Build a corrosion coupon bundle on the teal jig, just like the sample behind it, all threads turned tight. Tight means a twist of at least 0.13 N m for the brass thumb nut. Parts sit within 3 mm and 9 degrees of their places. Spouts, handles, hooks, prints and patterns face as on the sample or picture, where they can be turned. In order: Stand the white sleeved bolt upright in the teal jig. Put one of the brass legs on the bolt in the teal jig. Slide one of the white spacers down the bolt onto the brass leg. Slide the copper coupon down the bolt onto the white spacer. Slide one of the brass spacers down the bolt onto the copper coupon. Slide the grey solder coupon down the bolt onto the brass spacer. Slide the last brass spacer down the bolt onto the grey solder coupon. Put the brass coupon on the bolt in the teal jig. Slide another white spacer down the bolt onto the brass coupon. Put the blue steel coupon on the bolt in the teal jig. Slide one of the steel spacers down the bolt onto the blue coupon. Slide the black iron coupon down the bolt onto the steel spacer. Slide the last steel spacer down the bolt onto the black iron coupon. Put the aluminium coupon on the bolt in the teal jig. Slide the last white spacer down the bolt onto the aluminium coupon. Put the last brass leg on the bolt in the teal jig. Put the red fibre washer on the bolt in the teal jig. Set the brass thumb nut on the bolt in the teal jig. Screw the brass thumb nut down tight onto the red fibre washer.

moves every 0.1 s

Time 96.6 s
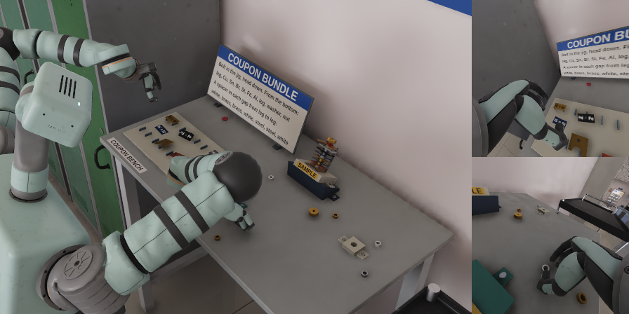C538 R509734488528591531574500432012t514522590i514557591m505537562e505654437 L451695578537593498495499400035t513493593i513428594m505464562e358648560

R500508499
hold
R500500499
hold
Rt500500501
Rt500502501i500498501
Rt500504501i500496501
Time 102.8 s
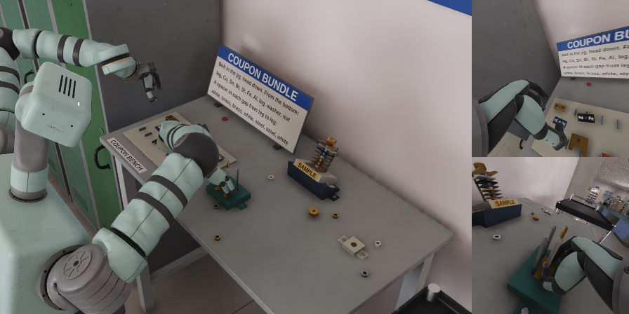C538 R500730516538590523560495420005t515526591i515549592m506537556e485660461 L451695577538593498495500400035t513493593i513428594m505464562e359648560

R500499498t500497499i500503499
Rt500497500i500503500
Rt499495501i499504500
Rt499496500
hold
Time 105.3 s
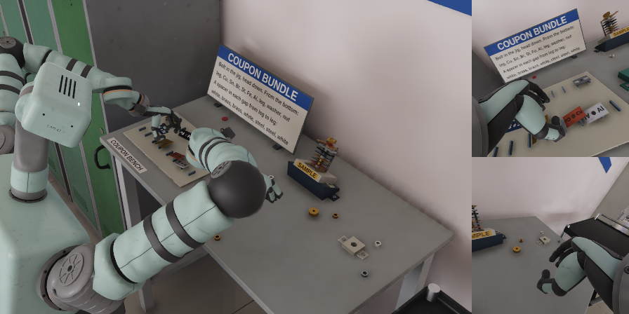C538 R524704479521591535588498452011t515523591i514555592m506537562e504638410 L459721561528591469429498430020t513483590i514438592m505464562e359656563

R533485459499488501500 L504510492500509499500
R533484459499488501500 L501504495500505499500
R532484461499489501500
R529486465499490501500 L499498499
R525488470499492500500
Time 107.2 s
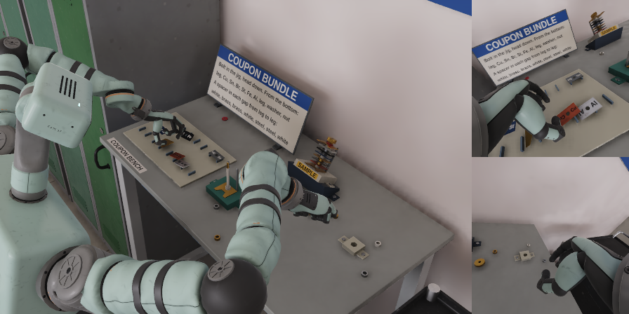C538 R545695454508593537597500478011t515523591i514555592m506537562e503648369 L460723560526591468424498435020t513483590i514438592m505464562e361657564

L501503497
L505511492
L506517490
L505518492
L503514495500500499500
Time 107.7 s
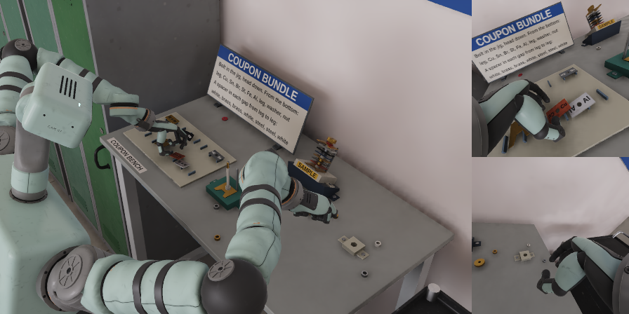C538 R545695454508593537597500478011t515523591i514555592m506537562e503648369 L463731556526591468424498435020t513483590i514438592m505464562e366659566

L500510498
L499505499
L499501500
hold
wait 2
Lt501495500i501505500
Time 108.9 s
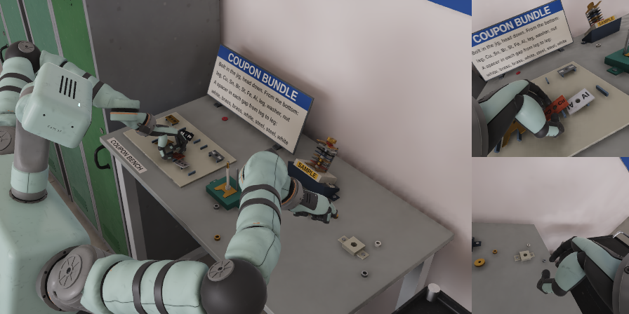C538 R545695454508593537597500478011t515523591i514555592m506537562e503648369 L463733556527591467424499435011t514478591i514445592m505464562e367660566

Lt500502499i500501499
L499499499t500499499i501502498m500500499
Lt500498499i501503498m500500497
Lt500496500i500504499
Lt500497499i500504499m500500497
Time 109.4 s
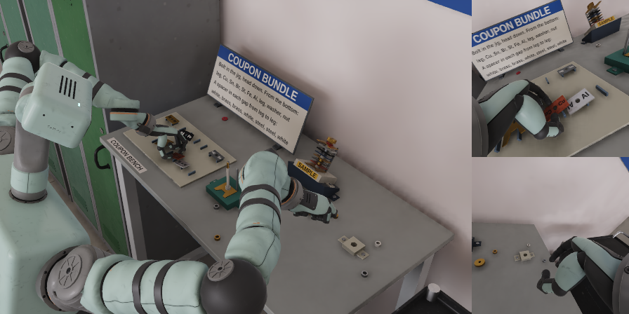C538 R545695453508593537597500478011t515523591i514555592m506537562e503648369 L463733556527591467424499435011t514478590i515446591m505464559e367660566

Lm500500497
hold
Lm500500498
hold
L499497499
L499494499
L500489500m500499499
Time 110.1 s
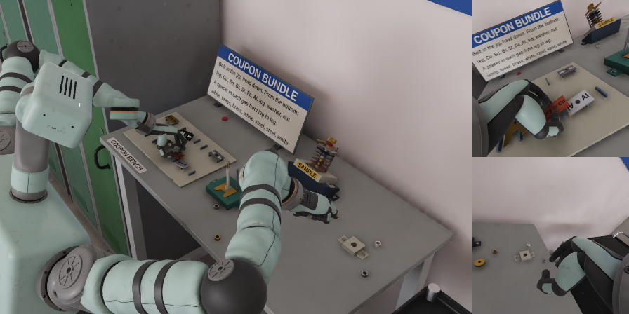C538 R545695454508593537597500478011t515523591i514555592m506537562e503648369 L463732556527591467424499435010t514477591i515446592m505463556e367660566

L499483500
L501479493502498502500
L505477482505496504500e515484495
L510483470506494505500
L514495460506494505500
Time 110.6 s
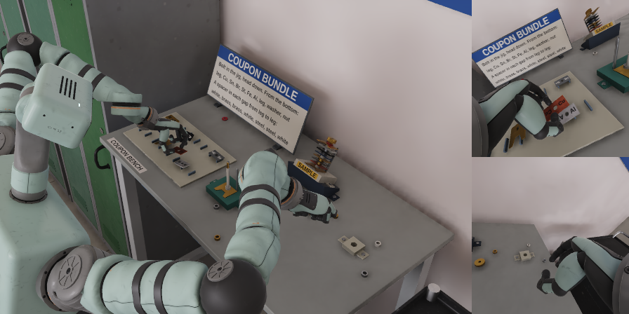C538 R545695453508593537597500478011t515523591i514555592m506537562e503648369 L466723547523594476429499430011t514477591i515446592m505462555e371653564

L516504454505495505500
L516507453505495505500
L514508455505495504500
L512508459504495504500e554491478
L511508465503496504500
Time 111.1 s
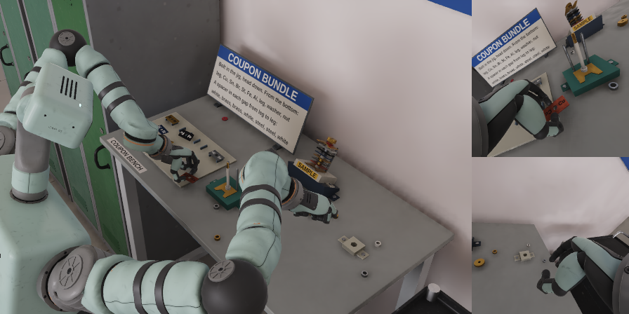C538 R545695453508593537597500478011t515523591i514555592m506537562e503648369 L474728524516598486436500423011t514477591i515446592m505462555e401648556

L509508471503497503500
L506510480502498502500
L503512489
R498498501 L501511496
L499509499500500500500
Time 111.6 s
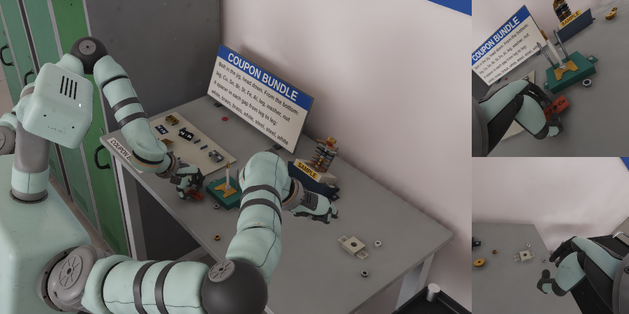C538 R545695453508593537597500478011t515523591i514555592m506537562e503648369 L477734516514598489438500421011t514477591i515446592m505462555e415649549

L498505500
hold
hold
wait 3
L498499501
hold
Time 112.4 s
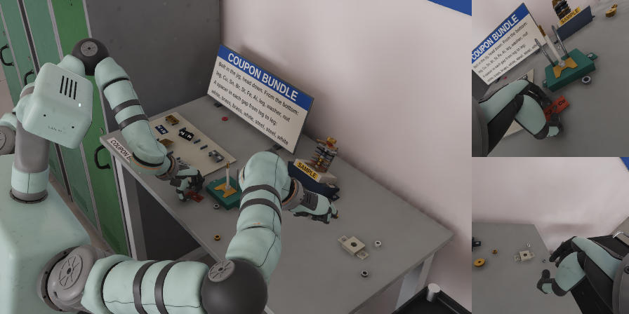C538 R545695453508593537597500478011t515523591i514555592m506537562e503648369 L477736516514598489438500421011t514477591i515446592m505462555e416650549

L499498501
hold
hold
Lt500499499i501502499
Lt500500499i500501500
Lt500501500i500499500
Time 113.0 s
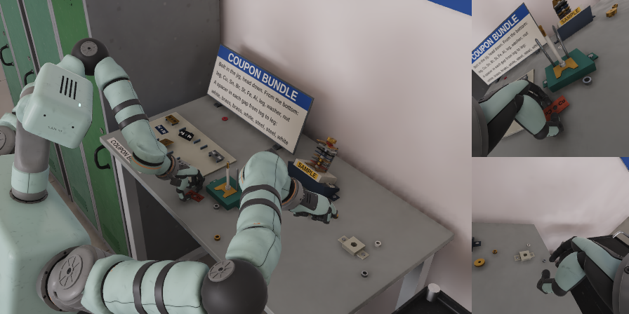C538 R545695453508593537597500478011t515523591i514555592m506537562e503648369 L477735517514598489438500421011t514477590i515446592m505462555e416650549

Lt500502500i500498500
Lt500503501i500497500
Lt499505500i499494500m500501502
Lt499503500m500501504
Lm500500505
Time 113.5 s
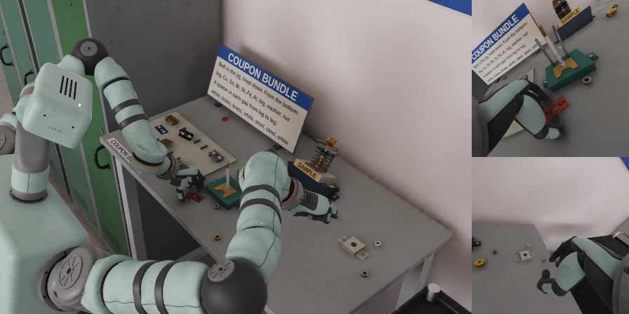C538 R545695453508593537597500478011t515523591i514555592m506537562e503648369 L477735517514598489438500421018t514482591i514440592m505463557e416650549

Lm500500504
Lm500500503
hold
L498498500
L498497500m500500501
L499497500
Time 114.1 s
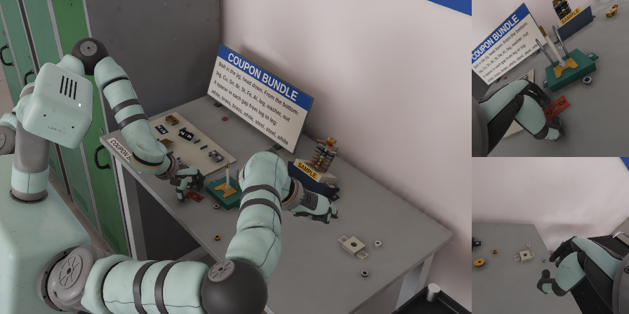C538 R545695453508593537597500478011t515523591i514555592m506537562e503648369 L477735517514598489438500421018t513482591i514439592m505463562e415650549

L499497500
hold
hold
hold
L499493500t500505500i500495500
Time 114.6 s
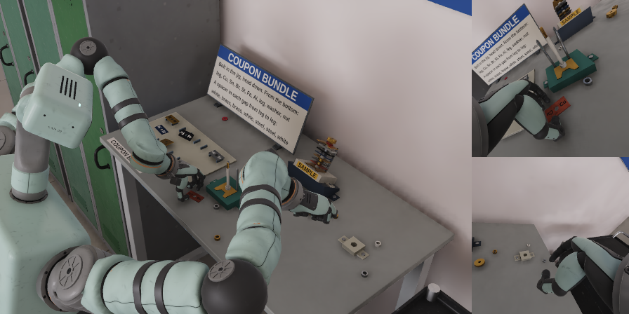C538 R545695453508593537597500478011t515523591i514555592m506537562e503648369 L477735517514598489438500421019t513482591i514439592m505463562e415650549

L499489500500498500500t499510501i499490501
L498490500499492499500t499510502
L498493499499487498500i499494501
L499495499499484498500
L499495500499483497500
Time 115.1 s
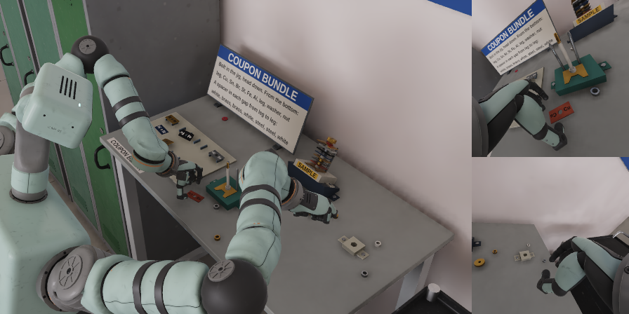C538 R545695453508593537597500478011t515523591i514555592m506537562e503648369 L477731517519598491456500410034t512493592i513429593m505463562e417648547

L498495500499483497500
L498496499499482497500
L498496498499482497500
L498496498499483497500
L498496499500483498500
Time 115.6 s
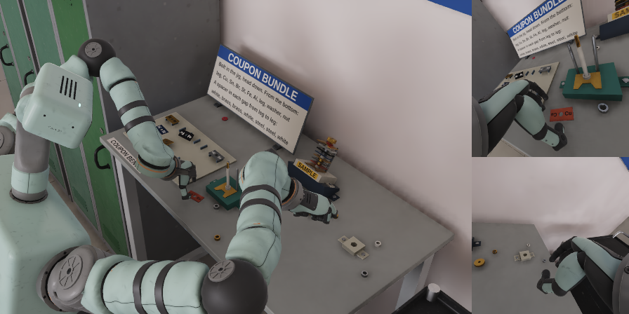C538 R545695453508593537597500478011t515523591i514555592m506537562e503648369 L477729516526596496488500401034t512493593i513429593m505463562e422647542

L498496499500483498500
L498496498500483497500
L498497497500483497500
L498497497500482497500
L497497497501482497500
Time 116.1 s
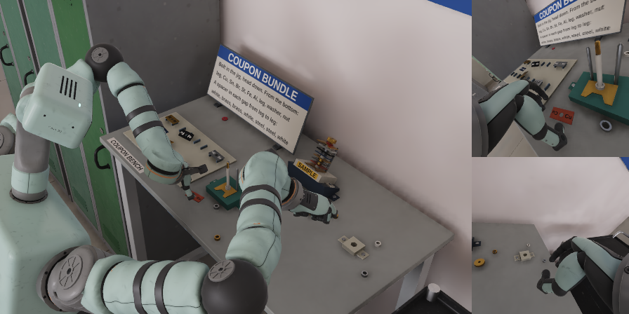C538 R545695453508593537597500478011t515523591i514555592m506537562e503648369 L476728515531595506521500402034t512493593i513429593m505463562e427648537

L497496497501483497500
L498496497501483497500
L498497497501483497500
L499497498501483498500
L499496498501483498500
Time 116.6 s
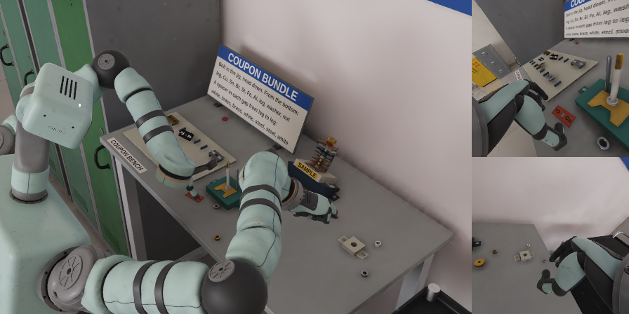C538 R545695453508593537597500478011t515523591i514555592m506537562e503648369 L476727514531593519552500414034t512493593i513429593m505463562e432649531

L498496497502483498500
L498497497502483498500
L498497497502483497500
L498497497502484498500
L498497498502486499500
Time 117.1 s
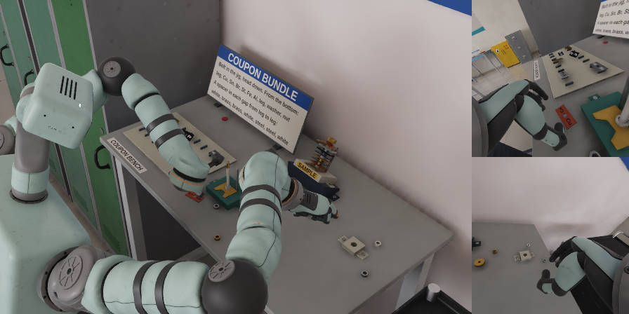C538 R545695453508593537597500478011t515523591i514555592m506537562e503648369 L476725513527591531576500435034t512493593i513429593m505463562e435651526

L499498499501492499500
hold
hold
hold
L502507505
L505516510
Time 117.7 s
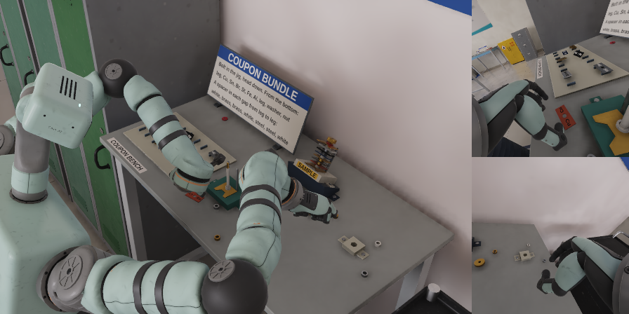C538 R545695453508593537597500478011t515523591i514555592m506537562e503648369 L476727513526591533579500438034t512493593i513429593m505463562e437653526

L505519510
L503517506500500499500
L501513503
L499508501
L498503500t501500500
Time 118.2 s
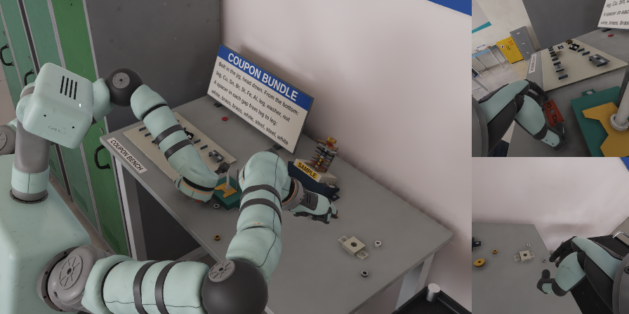C538 R545695453508593537597500478011t515523591i514555592m506537562e503648369 L478735516527590533579500438034t513493592i513429593m505463562e439659527

hold
hold
hold
Lt499497499i499503499
L499502501500500500500t499494499i500505499
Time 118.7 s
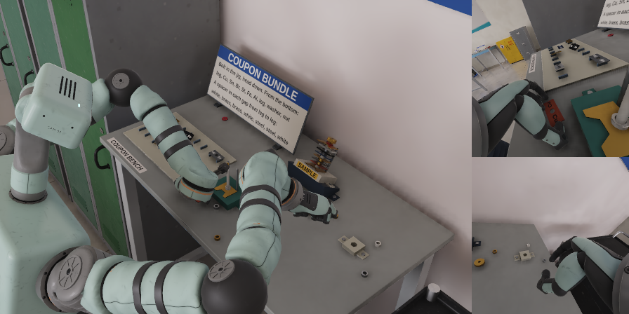C538 R545695453508593537597500478011t515523591i514555592m506537562e503648369 L478735516527591533579500438033t514492591i513430592m505463562e439659527

hold
Li500505500
Lt499494499i500505500
Li500505500
Lt499498500i500501500
Lt499497500i500503500m500500499
Lt499495499i501505499m500500497
hold
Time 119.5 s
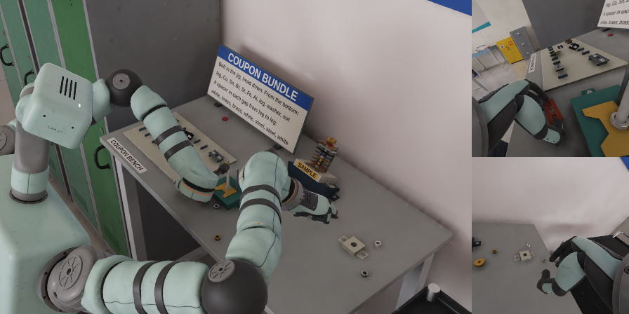C538 R545695453508593537597500478011t515523591i514555592m506537562e503648369 L478735516527590533578500438027t514488591i513434591m505463561e439659527

Lm500500497
Lm500500497
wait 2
L498497501m500500497
L498493501
L499486500500501500500
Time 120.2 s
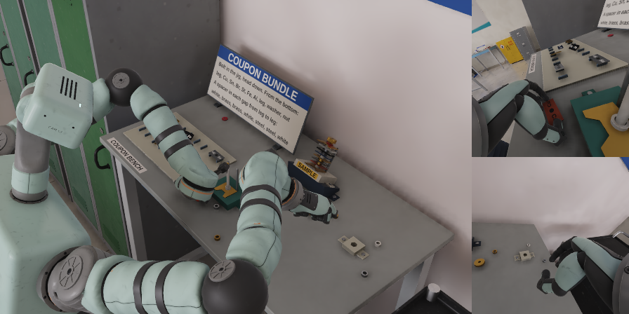C538 R545695454508593537597500478011t515523591i514555592m506537562e503648369 L478735516526591533579500438027t514488591i514434591m505463555e438658527

L500479499500502500500m500500498
L506470499500505500500
L513462499500508500500e494480493
L518458499500509500500m500499499
L521458498500510500500
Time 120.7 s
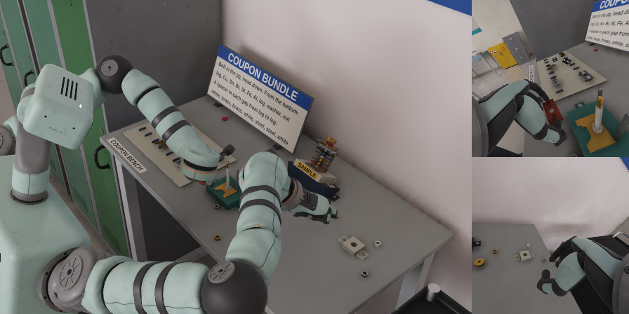C538 R545695453508593537597500478011t515523591i514555592m506537562e503649369 L484718516530591530571500430027t514488591i514434591m505463553e435647524

L522463498500509500500
L522472498500508499500
L519484498500507499500
L514493499501505500500
L507498500
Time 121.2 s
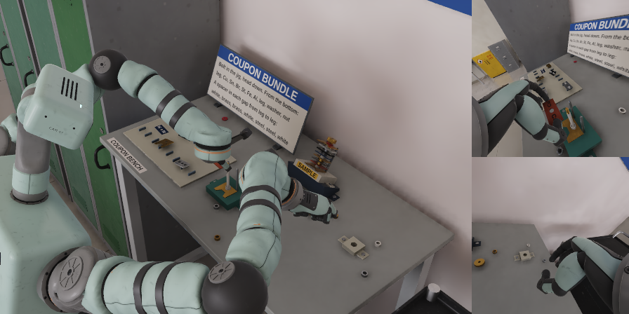C538 R545695453508593537597500478011t515523591i514555592m506537562e503648369 L496706514533591526561500421027t514488591i514434592m505462553e435642517

hold
hold
hold
hold
L505500505500499498500
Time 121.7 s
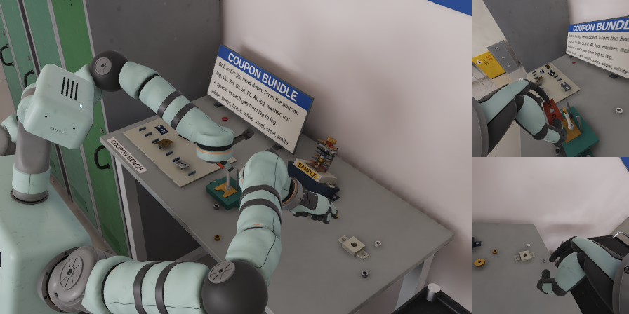C538 R545695453508593537597500478011t515523591i514555592m506537562e503648369 L496706514533591526561500420027t514488591i514434592m505462553e435642517

L510501509
L509503508500499498500
L505504505
L501504502
L499505501t501495499i500506499
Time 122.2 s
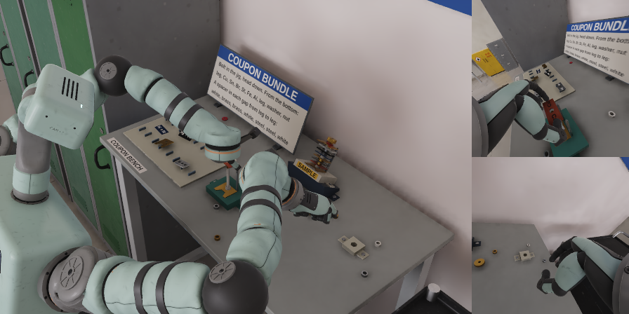C538 R545695453508593537597500478011t515523591i514555592m506537562e503649369 L501708518535590526562499422027t514488591i514434592m505462553e437646517

L498506500
L498507500
L499508500
L499509500
L498512500
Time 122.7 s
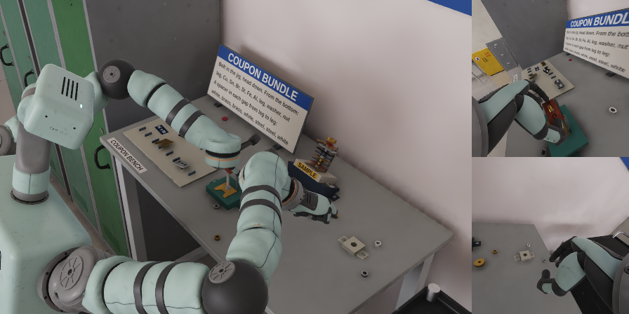C538 R545695453508593537597500478011t515523591i514555592m506537562e503649369 L501713518535590526562499421027t515488591i513434592m505462553e438648517

L498515500
L499518500
L499521500
L498519500
L498516500
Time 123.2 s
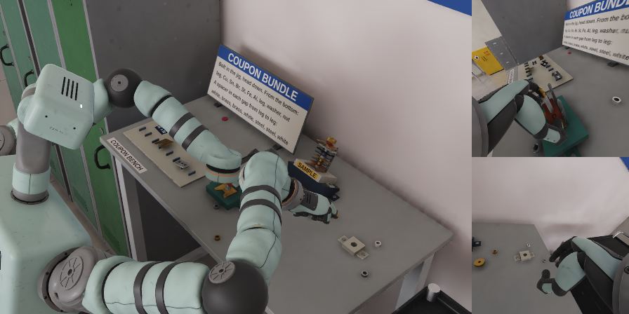C538 R545695453508593537597500478011t515523591i514555592m506537562e503649369 L501724518535590527562499422027t515488591i513434592m505462553e441655518

L499511500500500500500
L499507500
hold
hold
hold
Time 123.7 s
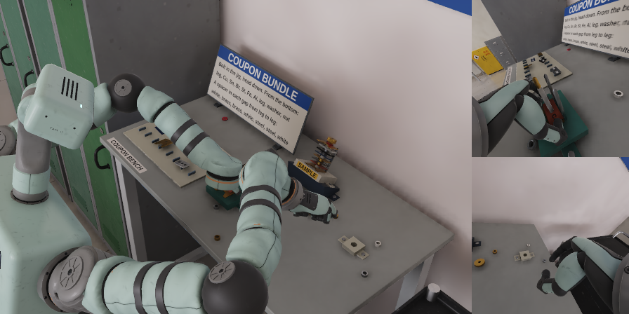C538 R545695453508593537597500478011t515523591i514555592m506537562e503648369 L501728517535590527562499422027t515488591i513434592m505462553e442657518

L498499500t499498499i500503499
Lt499500500i500501500
Lt499501500i500499500
Lt499502500i500498500
Lt500503500i499497500
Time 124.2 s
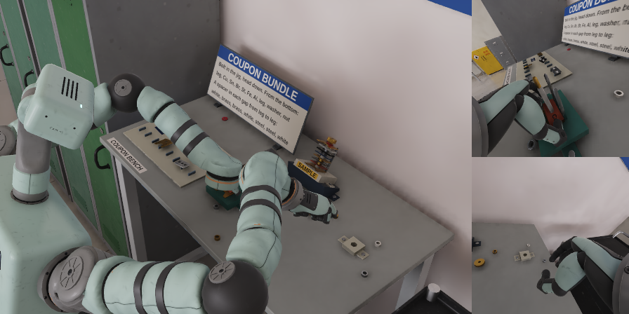C538 R545695453508593537597500478011t515523591i514555592m506537562e503649369 L501728517535590527562499422029t514489591i513433592m505462553e442657518

Lt500505503i499494503m500501502
Lm500500505
Lt499503502i500497502m500500505
L499498501m500500505
L499497501m500500504
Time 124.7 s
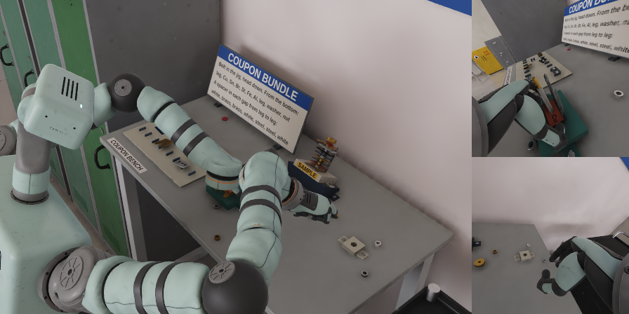C538 R545695453508593537597500478011t515523591i514555592m506537562e503648369 L501728518535590527562499422036t513494594i512428595m505463559e442657518

Lm500501504
L498497500
L498497500
hold
hold
L497493499
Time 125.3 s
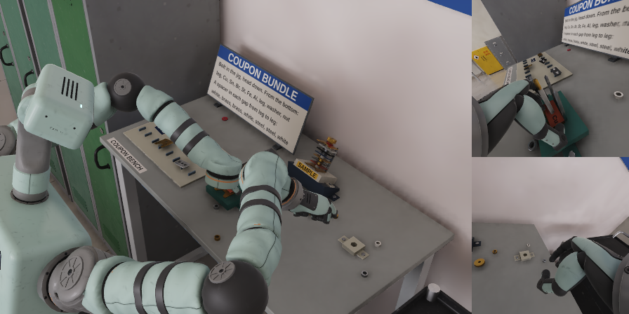C538 R545695453508593537597500478011t515523591i514555592m506537562e503648369 L501727518535590527562499422036t513494594i512428595m505464562e442657518

L495486497
L492477495500502500500
R497499500 L487471495500504500500e488480506
R489503503500503500500 L479469508500508501500e479477521
R478509508500507499500 L472471523499512502500
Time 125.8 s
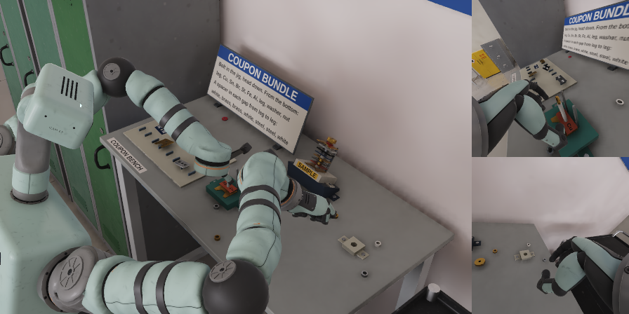C538 R544696454509592537597500476011t515523591i514555592m506537562e503647370 L495715517537590524556499417036t513494594i512428595m505464562e435647523

R466516514500512499500 L469478535499513502500
R457521517501515500500 L469484542500513501500
R454524517501516500500e506485549 L469487543500512501500
R454524517501516500500 L469486542499512502500
R454523517501517500500 L469486543500512502500
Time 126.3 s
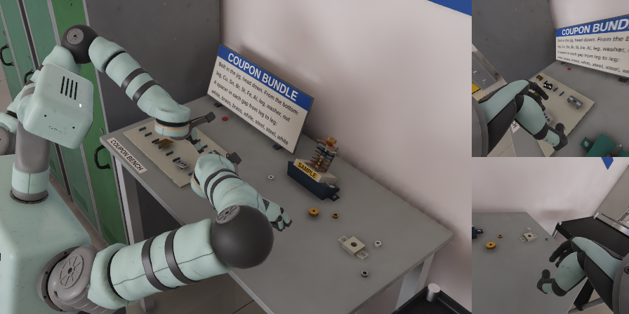C538 R522708462520592535587499451011t515523591i514555592m506537562e506640392 L479706538539591513534499406036t513494594i512428595m505464562e411638544

R453523517501517500500 L469486542500512501500
R453524517501516500500 L469487542500512501500
R455524517501516500500 L469487542500512502500
R460521516501515500500 L469487542500512502500
R465518513501512500500 L470487541501511501500
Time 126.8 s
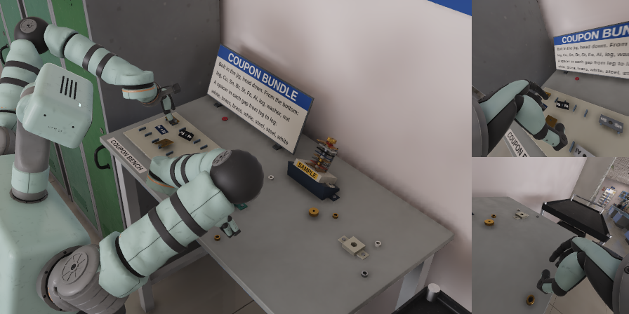C538 R498721472531591528568499427011t515523591i514555592m506537562e504644427 L462700562539592503511499401036t513494594i513428595m505464562e378641557

R474513509501509500500 L474488537501510501500
R483508505500506501500 L478489530501509501500
R492503502500503501500 L484491522501507501500
L489494514500504501500
L494496506
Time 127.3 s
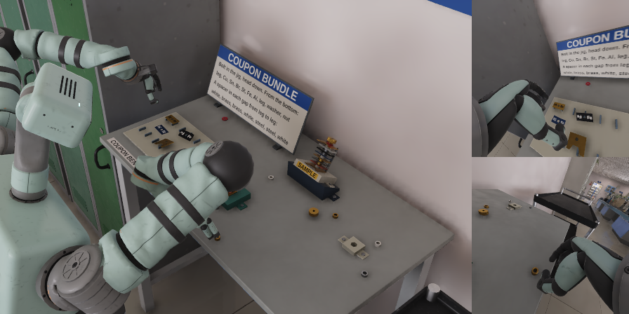C538 R490726475534591525560499420011t515523591i514555592m506537562e501648438 L451696577538593498495499400036t513494594i512428595m505464562e359648560

hold
hold
R500499499
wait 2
L500498498
R501499498 L501497497
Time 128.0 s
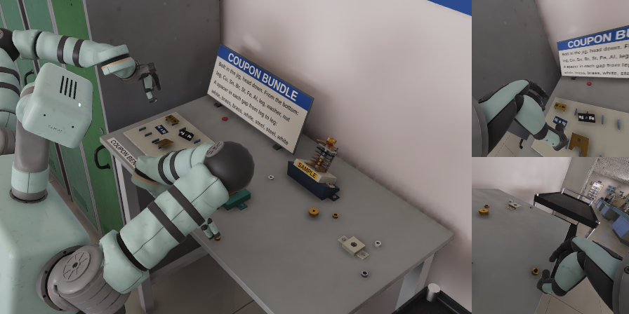C538 R490726475534591525560500420011t515523591i514555592m506537562e501648438 L451695578538593498496499400036t513494594i512428595m505464562e358649560

hold
hold
hold
R504507502
R509515506
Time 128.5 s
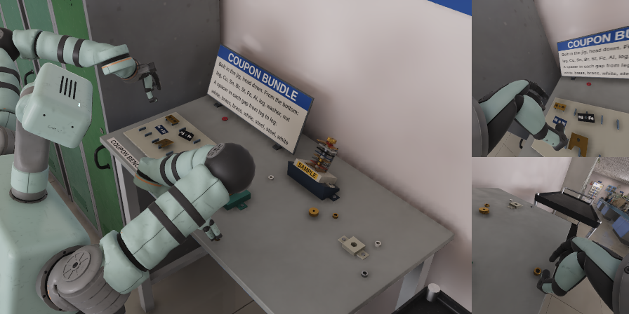C538 R492728476534591525560500420011t515523591i514555592m506537562e501649438 L451695577538593498496499400036t513494594i512428595m505464562e359648560

R509518505
R505517503
R502512501
R500508499 L499498498
hold
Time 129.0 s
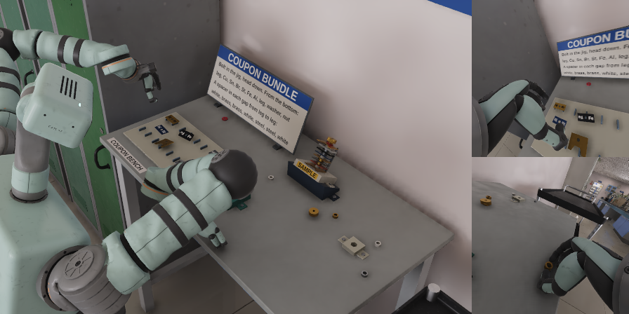C538 R494736477534591525560500420011t515523590i515555592m506537562e503655441 L451695577538593498496499400036t513494594i512428595m505464562e359648560

hold
R500500499i500501500
hold
Rt500502500i500497500
Rt500505500i500495500
hold
Ri501495500
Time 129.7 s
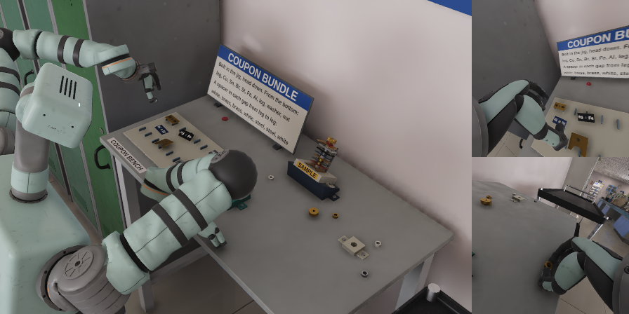C538 R494736477534591525560500420005t515526590i515551591m506537562e503655441 L451695577538593498496499400036t513494594i512428595m505464562e359648560

Ri500496500
Rt499498500i500499500
Rt499501499i500498499m500499498
Rm500500497
Rt500503499i501497499
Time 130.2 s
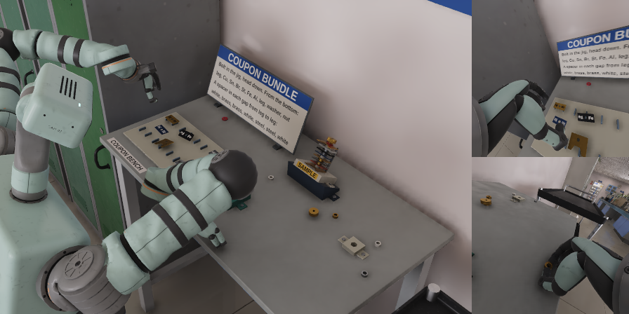C538 R494736477534591525560500420005t515526590i515550591m506537560e503655441 L451695577538593498496499400036t513494594i512428595m505464562e359648560

Rt500503499m500500497
Rt500503499m500500497
hold
hold
R500496498t500503499i500497499m500500497
R500491498
